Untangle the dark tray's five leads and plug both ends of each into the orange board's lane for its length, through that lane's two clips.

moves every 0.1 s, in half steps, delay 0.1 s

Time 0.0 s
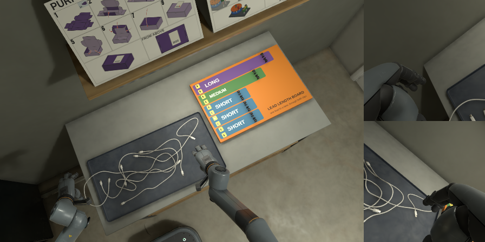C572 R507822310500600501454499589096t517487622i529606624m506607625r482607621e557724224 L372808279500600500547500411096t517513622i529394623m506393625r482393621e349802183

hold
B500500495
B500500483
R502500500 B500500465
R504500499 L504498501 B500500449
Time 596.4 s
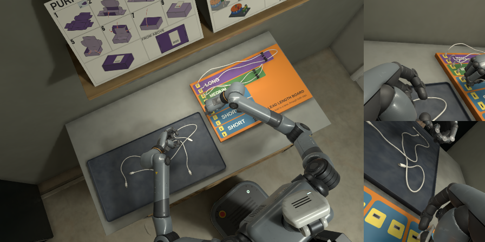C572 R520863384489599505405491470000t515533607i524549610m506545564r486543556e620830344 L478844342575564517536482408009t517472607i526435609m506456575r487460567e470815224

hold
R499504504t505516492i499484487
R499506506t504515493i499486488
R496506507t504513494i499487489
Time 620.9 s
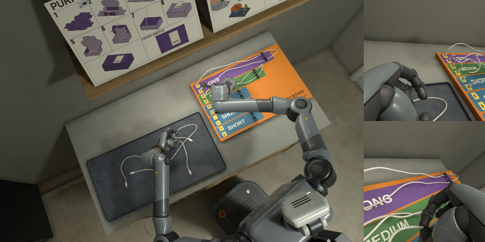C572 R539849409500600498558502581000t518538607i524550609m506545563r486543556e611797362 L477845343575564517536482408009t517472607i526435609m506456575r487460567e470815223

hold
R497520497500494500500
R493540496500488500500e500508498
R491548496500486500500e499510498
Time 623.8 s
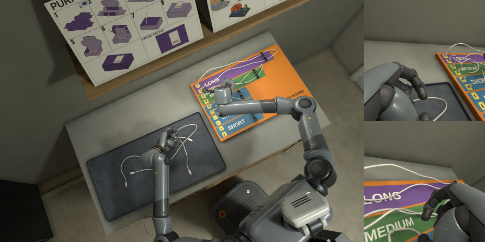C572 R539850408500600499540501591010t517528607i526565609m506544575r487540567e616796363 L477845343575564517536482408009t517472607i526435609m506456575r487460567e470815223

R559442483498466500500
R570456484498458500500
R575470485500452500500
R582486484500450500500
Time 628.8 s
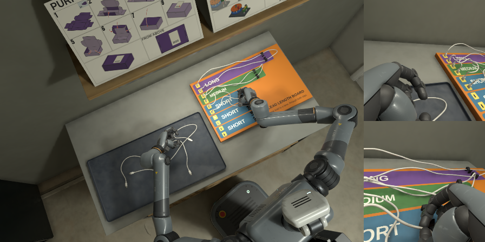C572 R559865403462592507520501598000t518538608i524550609m506544572r487540563e656793352 L478845343575564517536482408009t517472607i526435609m506456575r487460567e470815224

Rm500500497r500500497
R500500500m500500497r500500497
R500498500m500500497
R499488498m500500497r500501498
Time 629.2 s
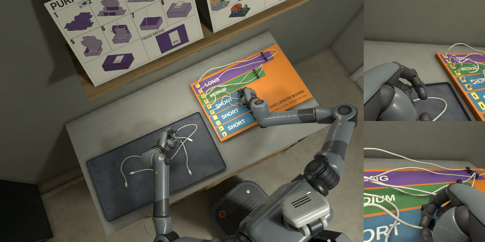C572 R559865403462592507520501598000t518538608i524550609m506544567r487540559e656793352 L478845343575564517536482408009t517472607i526435609m506456575r487460567e470815224

R499476496m500500497r500501498
R499474496
R499478496m500501498r500501499
R499488498
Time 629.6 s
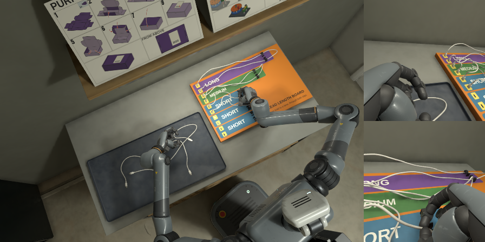C572 R559860402462592507520501598000t518538608i524550609m506544564r487541557e657792352 L478845342575564517536482408009t517472607i526435609m506456575r487460567e470815224

Rr500502499
R500500500
hold
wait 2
R500484492500490490500
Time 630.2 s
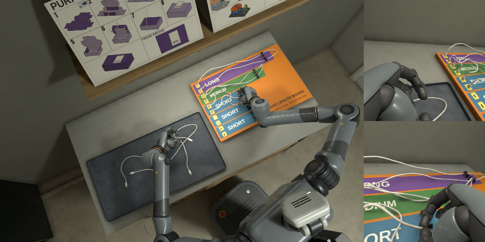C572 R559859402462592507520501598000t518538608i524550609m506545563r486543556e657791352 L478845343575564517536482408009t517472607i526435609m506456575r487460567e470815224

R500468482499480479500e496466507
R498454473499474469500e491460510
R495448468498468465500
R496456464499462469500
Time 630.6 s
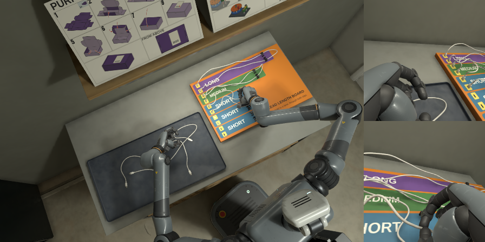C572 R559852397478597501505500600000t518538608i524550609m506545563r486543556e656785354 L478844343575564517536482408009t517472607i526435609m506456575r487460567e470815224

R498468465500458475500
R500480467502454484500
R500488467502450492500
R502494467503450497500
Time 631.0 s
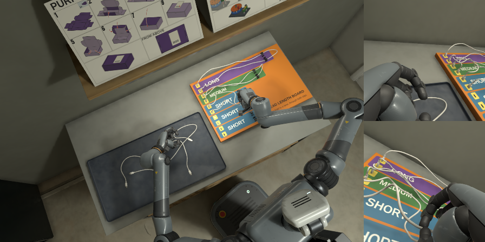C572 R559846390494600498472501596000t518538607i524550609m506545563r486543556e657779354 L477845343575564517536482408009t517472607i526435609m506456575r487460567e470815223

R500498467503450497500
R500498465503448497500
R500500465500448498500
R500500465500450498500
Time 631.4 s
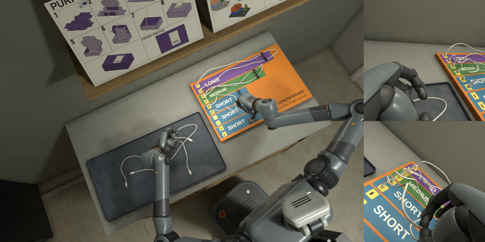C572 R559845382498600498437500578000t518538607i524550609m506545563r486543556e662773350 L478845343575564517536482408009t517472607i526435609m506456575r487460567e470815224

R500500467503454497500
R500498475503462497500
R500498484500472498500
R500500490498486500500
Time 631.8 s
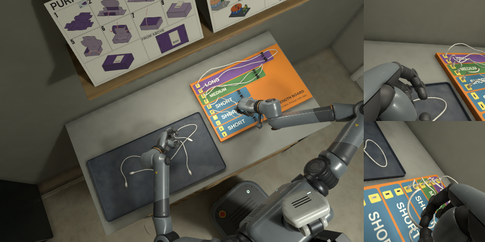C572 R559845376500600500416500554000t518538607i524550609m506545563r486543556e664769347 L478845343575564517536482408009t517472607i526435609m506456575r487460567e470815224

hold
R500500500500500500500
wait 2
R507500524500496500500
R515500551500492500500
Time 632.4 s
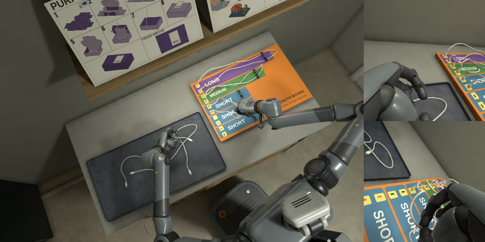C572 R559845375500600499414501551000t518538607i524550609m506545563r486543556e664768347 L478845343575564517536482408009t517472607i526435609m506456575r487460567e470815224

R519500568500490500500
R519500576500490500500
R510502578500492500500
R500506578
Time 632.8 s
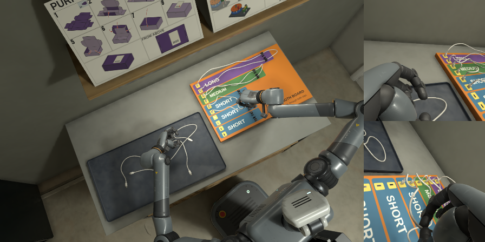C572 R563845389500600499411500545000t518538607i524550609m506545563r486543556e664767348 L478845343575564517536482408009t517472607i526435609m506456575r487460567e470815223

R490508576500498500500e469520526
R487508571
R486506560
R489506545
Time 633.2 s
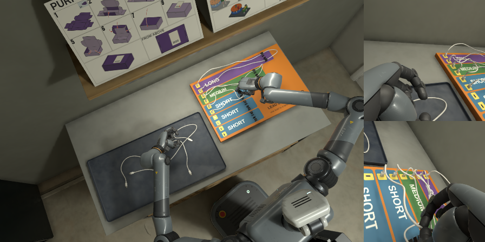C572 R561847406500600499410501543000t518538607i524550609m506545563r486543556e657772353 L477845343575564517536482408009t517472607i526435609m506456575r487460567e470814223

R494502523
R498500508
hold
hold
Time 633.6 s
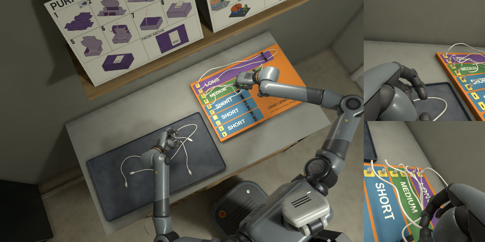C572 R560847412500600499410501543000t518538607i524550609m506545563r486543556e654775355 L477845343575564517536482408009t517472607i526435609m506456575r487460567e470814223

R506504499505506512500
R511508498509510523500
R515508495510512527500
R515508495510514529500
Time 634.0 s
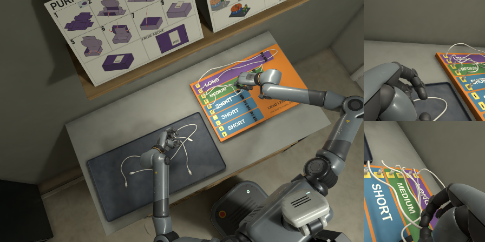C572 R561848412492600503412492546000t518538607i524550609m506545563r486543556e657774353 L477845343575564517536482408009t517472607i526435609m506456575r487460567e470815223

R512510495509514531500e541534473
R508510494510512529500
R508512492508510527500
R510508494508510527500
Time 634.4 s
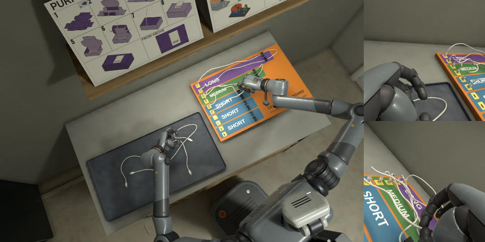C572 R562850411472595512421470553000t518538607i524550609m506545563r486543556e665780347 L477845343575564517536482408009t517472607i526435609m506456575r487460567e470815224

R515512495508518520500
R521518491506526510500
R524522487501532502500
R523524483497534495500
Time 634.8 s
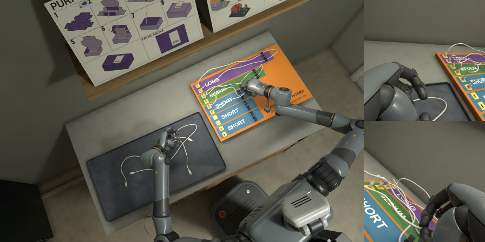C572 R565853409462590521432457560000t518538607i524550609m506545563r486543556e672802336 L478845343575564517536482408009t517472607i526435609m506456575r487460567e470815224

R516524485491532488500
R509522496484530482500
R501520506477526476500
R497518512472522471500
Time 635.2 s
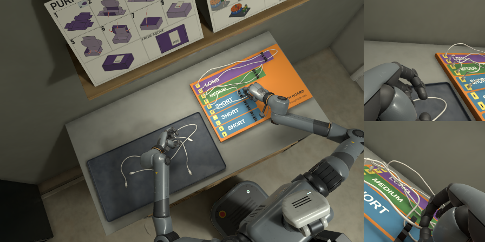C572 R569858406474594522446467578000t518538607i524550609m506545563r486543556e672811331 L478844342575564517536482408009t517472607i526435609m506456575r487460567e470814224

R499514514473518473500e462470555
R500510510480512481500
R499506504489506487500
hold
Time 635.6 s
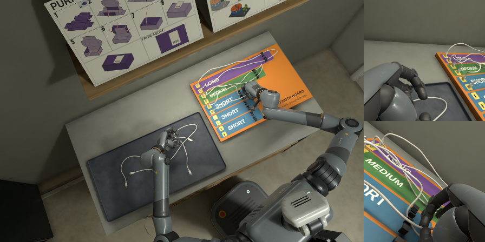C572 R569862408494600506454492588000t518538607i524550609m506545563r486543556e664806342 L477845343575564517536482408009t517472607i526435609m506456575r487460567e470815223

hold
R502500500
Rt500505498i500496497m500500501r500499501
Rt500501499i500502499m500499505r500499505
Rt500495500i501509500m500498508r500497507
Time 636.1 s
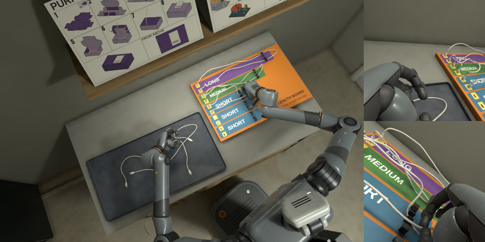C572 R569862408496600505455494589000t518538607i524550609m506545563r486543556e663806343 L477845342575564517536482408009t517472607i526435609m506456575r487460567e470815223

Rt500494500i501510500m500500506r500499506
Rt500493501i501509501m500500506r500499505
Rt499497500i500505500m500500505r500499504
Ri500501500m500500504r500499503
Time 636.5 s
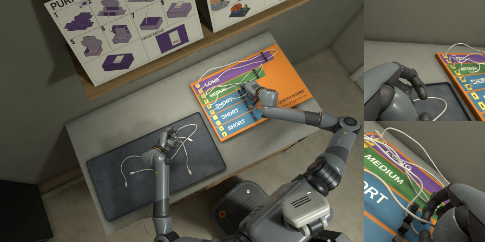C572 R569862408496600505455494589002t518533607i525560609m506544571r487541563e663806343 L478845343575564517536482408009t517472607i526435609m506456575r487460567e470815224

hold
hold
R501506502497506497500
R505514505493510496500
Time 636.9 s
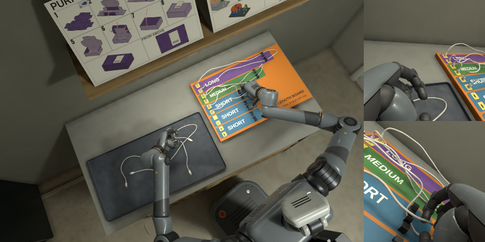C572 R569862408497600504455495589004t517532607i525561609m506544575r487540566e663806343 L478845343575564517536482408009t517472607i526435609m506456575r487460567e470815224

R505514505491510496500
R505512503493508494500
hold
hold
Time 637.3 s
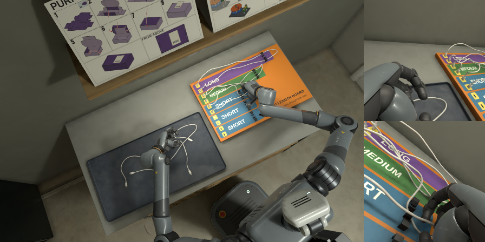C572 R570865409500600499461501592004t517532607i525561609m506544575r487540566e660808344 L478845343575564517536482408009t517472607i526435609m506456575r487460567e470815224

hold
Rt500505500i499495500
hold
hold
Rt500503500i499495500
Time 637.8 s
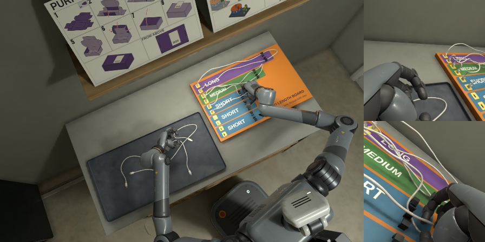C572 R571865409500600499461501592000t517535607i525557609m506544575r487540566e660808344 L478845343575564517536482408009t517472607i526435609m506456575r487460567e470815223

Ri499495500
Rt500503500
Rt500503500i499495499
Rt501504500i500495499
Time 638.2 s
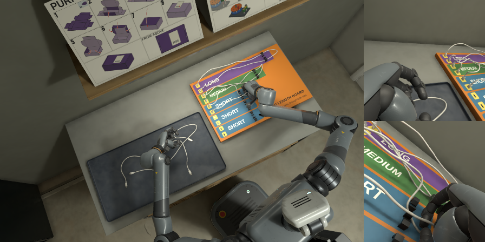C572 R571865409500600499461501592000t517538607i524552609m506544575r487540566e660808344 L478845342575564517536482408009t517472607i526435609m506456575r487460567e470815224

Rt501504500
Rt501505500
hold
Rt501506499
Rt501502499i500498499
Rt501504497i500496497m500500499r500500499
Rt501505497i500495496m500500497r500500497
Rt501505497
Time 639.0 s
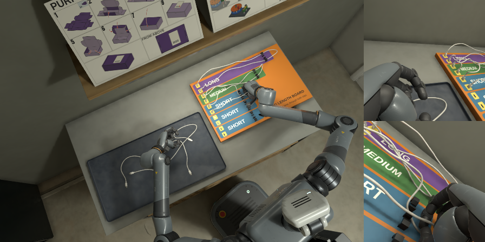C572 R571865409501600499461501592000t517540609i524551610m506544575r487540566e660808344 L478845343575564517536482408009t517472607i526435609m506456575r487460567e470815224

Rm500500497r500500497
Rm500500497r500500497
Rm500500497
Rm500500497r500501498
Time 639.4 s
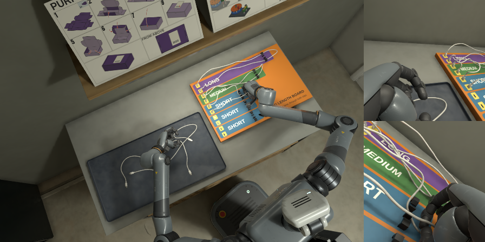C572 R571865409501600499461501592000t516541608i524550609m506544571r487540562e660808344 L478845343575564517536482408009t517472607i526435609m506456575r487460567e470815224

Rm500500497r500501498
hold
Rr500501499
hold
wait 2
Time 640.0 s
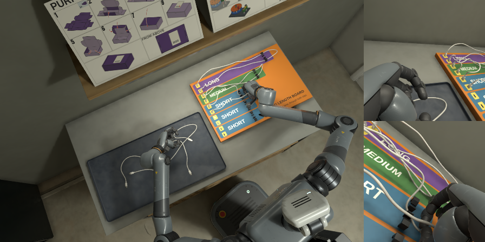C572 R571865409500600499461501592000t516541608i524550609m506544567r487542559e660808344 L478845343575564517536482408009t517472607i526435609m506456575r487460567e470815224

hold
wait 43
R502500500
R503500505500496500500
R506500508500492500500
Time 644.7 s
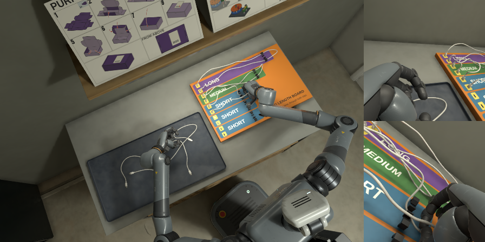C572 R571865409500600499461501592000t516541608i524550609m506544567r487542559e660808344 L478845343575564517536482408009t517472607i526435609m506456575r487460567e470815224

R508500510500492500500
R508500508500492500500
R508498508500490500500
R508498508500490500500
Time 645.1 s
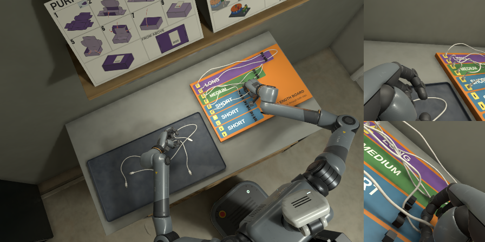C572 R572865411501600499455501589000t516541608i524550609m506544567r487542559e661806344 L478845343575564517536482408009t517472607i526435609m506456575r487460567e470815223

R508500508500492502500
R508500510500492502500
R508500510500492500500
R508498510500492500500
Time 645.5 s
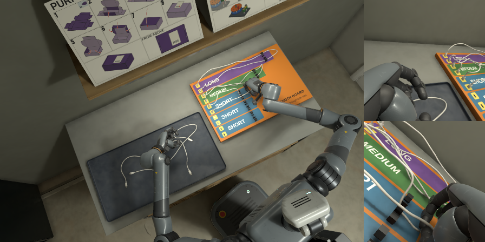C572 R574865413500600499449501586000t516541608i524550609m506544567r487542559e663804345 L477845342575564517536482408009t517472607i526435609m506456575r487460567e470815223

R508500508500492500500
R508500508500490500500
R508500508500490500500
R508500510500490500500
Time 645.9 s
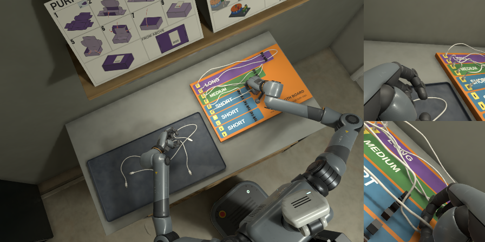C572 R575865415500600499444501583000t517541608i524550609m506544567r487542559e663802345 L477845342575564517536482408009t517472607i526435609m506456575r487460567e470815223

R510500511500490500500
R499500498500502500500
R497500493
hold
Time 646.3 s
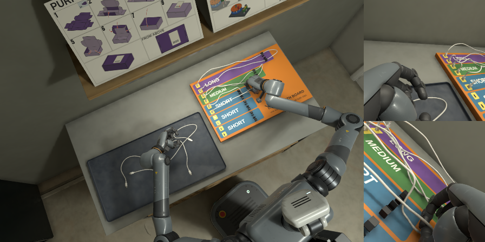C572 R575865415500600499441501581000t517541608i524550609m506544567r487542559e663801345 L477845342575564517536482408009t517472607i526435609m506456575r487460567e470815223

hold
hold
hold
hold
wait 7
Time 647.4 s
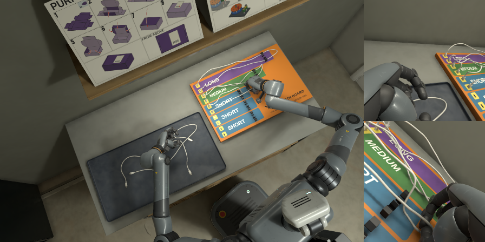C572 R576865415500600499441501581000t517541608i524550609m506544567r487542559e663801345 L477845343575564517536482408009t517472607i526435609m506456575r487460567e470815224

hold
hold
hold
hold
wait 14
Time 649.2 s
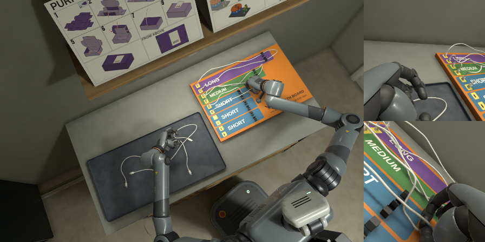C572 R576865415500600499441501581000t517541608i524550609m506544567r487542559e663801345 L477845342575564517536482408009t517472607i526435609m506456575r487460567e470815224

hold
hold
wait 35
R498500500t501505498i499494497
R495500497t502506497i500494496
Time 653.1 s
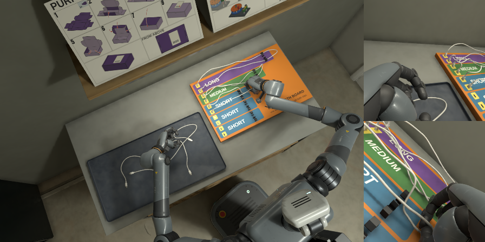C572 R576865415500600499441501581000t517541608i524550609m506544567r487542559e663801345 L477845342575564517536482408009t517472607i526435609m506456575r487460567e470815224

Rt501501498i500500498m500500502r500499502
Rt501490500i501511500m500500505r500499505
Rt501483500i502518500m500500506r500499507
Rt500482502m500500506
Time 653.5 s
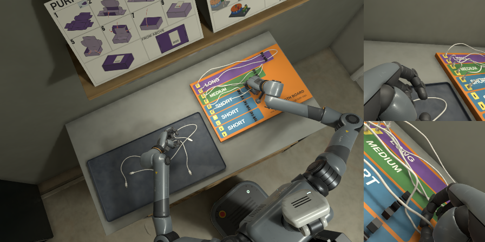C572 R575865415500600499441501581000t517540607i524553608m506544569r487541561e663801345 L478845343575564517536482408009t517472607i526435609m506456575r487460567e470815224

Rt500485501i501510500
Rt499491500
Rt500494499
Rt500498499
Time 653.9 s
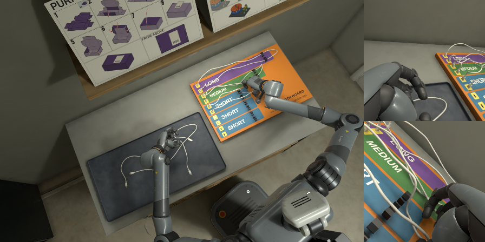C572 R575865415500600499441501581020t517520608i526569609m506544574r487541567e663801345 L478845343575564517536482408009t517472607i526435609m506456575r487460567e470815224

R500500500t500503499
Rt500505500
hold
hold
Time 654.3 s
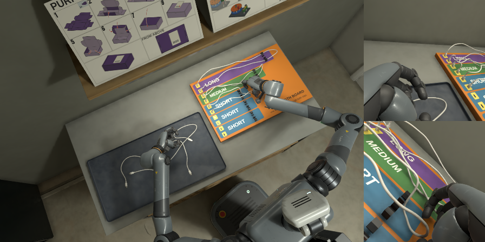C572 R575865415500600499441501581018t517522607i526569609m506544575r487541567e663801345 L478845343575564517536482408009t517472607i526435609m506456575r487460567e470815224

hold
hold
R498500500
hold
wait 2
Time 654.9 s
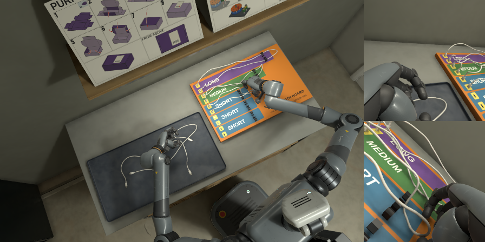C572 R575865415500600499441501581017t517523607i526569609m506544575r487541567e663802345 L478845343575564517536482408009t517472607i526435609m506456575r487460567e470815224

R498482500
R498466500
R500460500
R500460500t500501500i500498500
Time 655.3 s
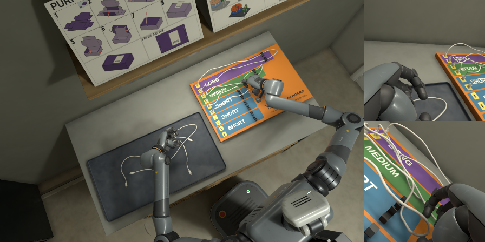C572 R575860415500600499441501581017t517523607i526569609m506544575r487541567e663800345 L478845343575564517536482408009t517472607i526435609m506456575r487460567e470815224

R499458498500498500500t500503500i500495500
R496456493500496500500t500503500
R496446483500492500500t500504500i500495500
R495438476500488500500
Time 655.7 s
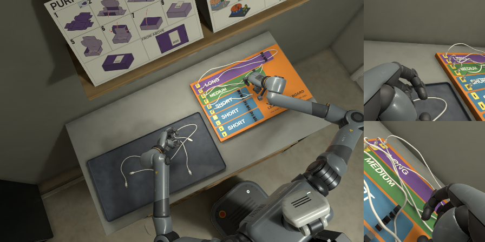C572 R574851414500600499440501580012t517526608i526565609m506544575r487541567e665795346 L478845343575564517536482408009t517472607i526435609m506456575r487460567e470815224

R495446476500490500500t500503500
R496460483500492500500
R498480491t500499500i500499500
Rt500501499i500497499m500500499r500500498
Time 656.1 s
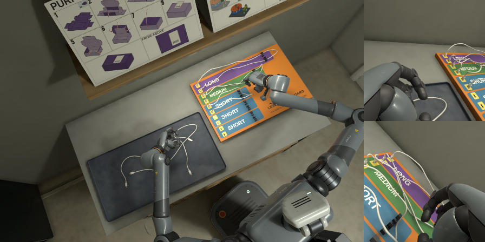C572 R573840409500600500434500575008t518529608i525562609m506544575r487541567e667787345 L478844342575564517536482408009t517472607i526435609m506456575r487460567e470815224

Rt500499500i500499500m500500501r500499500
R500500500t500503499i500498499m500500499r500500499
R500500500500502502500t499501501i500502501m500500501r500500501
R497504495497512503500
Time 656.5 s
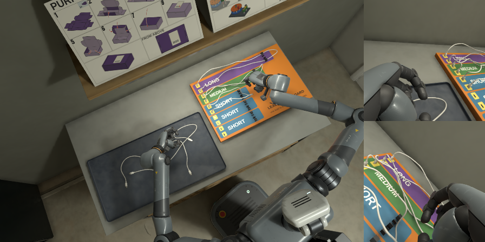C572 R573840409500600499434500575006t518530607i525560608m506544574r487540566e667786345 L478845343575564517536482408009t517472607i526435609m506456575r487460567e470815224

R492508492497526505500
R489512487496538509500
R485516484493546511500
R487520485494542509500t501501500
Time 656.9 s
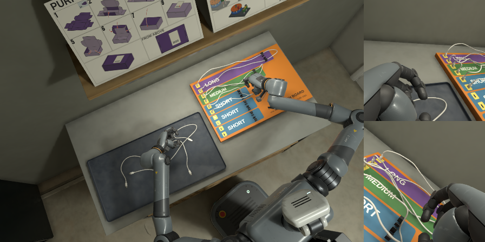C572 R571842407494600497452500588007t517530608i525562609m506544575r487540567e667790345 L478845343575564517536482408009t517472607i526435609m506456575r487460567e470815224

R491526488496534507500
R496534491497520505500e495526497
R501534494e499514496
R503522497e500506498
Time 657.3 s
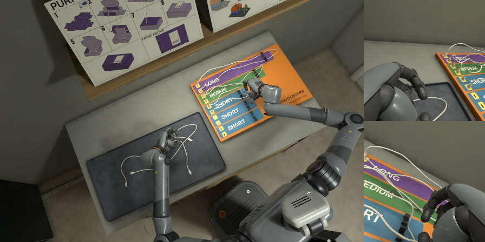C572 R569849405488599495472501596006t518531608i525562609m506544575r487540567e665798345 L477845343575564517536482408009t517472607i526435609m506456575r487460567e470815224

hold
hold
hold
R496514499t500499500
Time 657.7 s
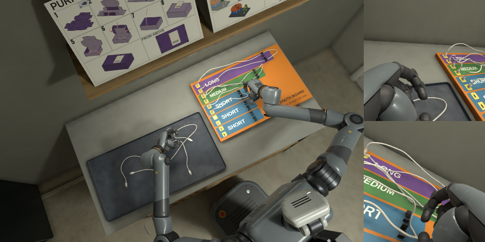C572 R569851404488599495472501596006t518531608i525562609m506544575r487540567e665799345 L478845343575564517536482408009t517472607i526435609m506456575r487460567e470815223

R492530498
R490534498
R492530498
R496526499
